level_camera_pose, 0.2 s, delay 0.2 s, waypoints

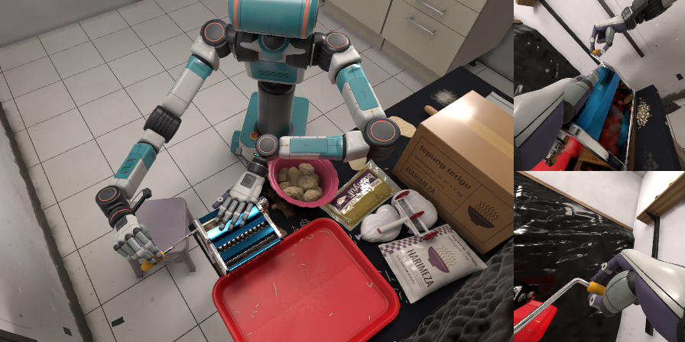R -240 807 298, 68 39 -62, 7 -88 -47, 16, tips 15 30 122, 24 60 122, 6 62 122, -7 29 64, -17 31 56. L -61 914 466, -19 88 -43, 43 47 77, 26, tips 55 -104 74, 27 -140 92, 4 -150 97, -18 -141 93, -39 -120 81. Camera 976, 0 83 56, 100 0 0
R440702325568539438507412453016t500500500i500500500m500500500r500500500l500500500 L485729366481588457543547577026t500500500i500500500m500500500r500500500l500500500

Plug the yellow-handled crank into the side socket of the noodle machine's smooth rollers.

R440702324568539438507412452002t501516495i499493498m499492497r500499500l500500501 L486736367482593467544538582012i500499499m507528523r501504504l497516514
